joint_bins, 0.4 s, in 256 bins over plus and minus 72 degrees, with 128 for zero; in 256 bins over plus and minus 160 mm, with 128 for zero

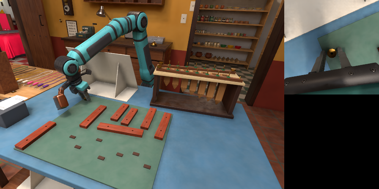R joints 35 16 98 -3 87 -7, 585 -382 803, -32 17 -93, 46 89 0, 34. Base. Camera 1351 -55 1248, -88 -1 -47, -3 100 4

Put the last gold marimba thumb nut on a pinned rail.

128 128 128 128 128 128 51 128 128 128
